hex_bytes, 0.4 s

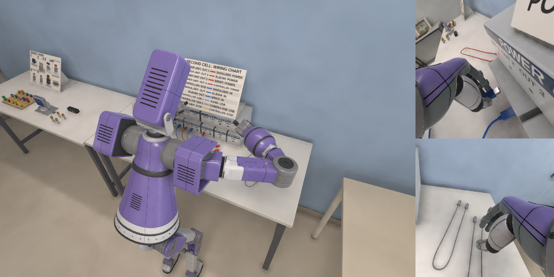R 233 921 898, -2 100 9, 90 -3 43, 25, tips 15 26 125, 24 67 125, 7 67 125, -10 40 66. L -281 1047 1258, 4 99 11, 89 1 -46, 9, tips 15 -34 124, 25 -59 125, 6 -58 125, -10 -43 56. Base. Camera 1113, -2 69 72, 100 3 0

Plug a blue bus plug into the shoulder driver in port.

800800800800800800BB98008008008008008008008008008008008007F8803916800800800FFF800800800800800800800800800800800800800800800
